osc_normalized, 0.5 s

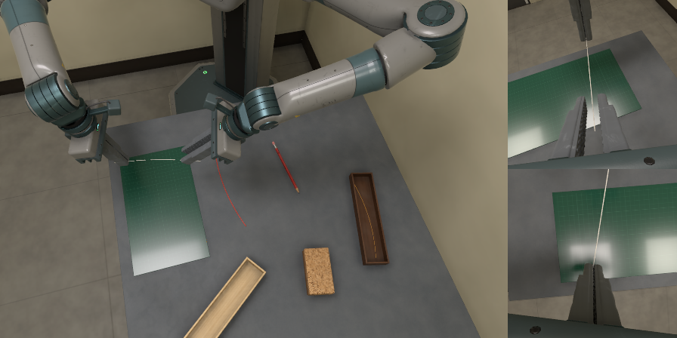R 652 173 895, -13 16 -98, 80 59 -1, 1. L 555 305 917, 40 -53 -74, -80 -60 0, 17. Camera 820 639 1700, -38 -21 -90, -56 82 4

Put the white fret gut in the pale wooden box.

[0.000, 0.000, 0.000, 0.000, 0.000, 0.000, 0.95, 0.083, -0.092, -0.103, 0.056, 0.043, -0.037, 0.73]
